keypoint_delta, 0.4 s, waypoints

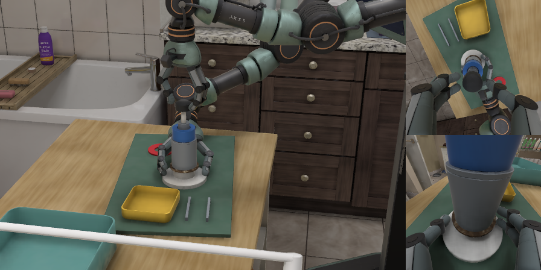R -46 723 1360, -1 40 -91, -99 -11 -4, 83, tips 0 -51 145, 12 49 147, -12 50 147. L -47 542 1358, 0 100 0, -87 0 49, 46, tips 0 32 145, 12 -31 146, -12 -31 147. Base. Camera 757, 0 42 91, 100 0 0

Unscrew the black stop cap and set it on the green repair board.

R502509502485502500514506502t500504500i500501500m500491500 L500502500548499539452500464t500500500i500500500m500500500 B500500500
